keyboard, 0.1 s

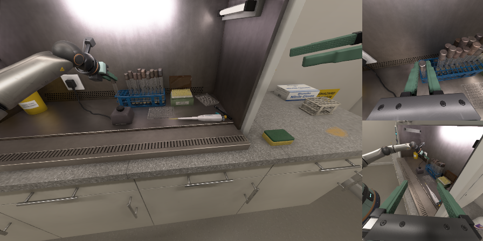R 254 46 288, -88 30 36, 36 -3 93, 80. L -323 191 583, -2 57 82, 100 0 2, 18. Camera 347, 0 60 80, 100 0 0

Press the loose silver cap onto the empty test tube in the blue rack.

L> x18
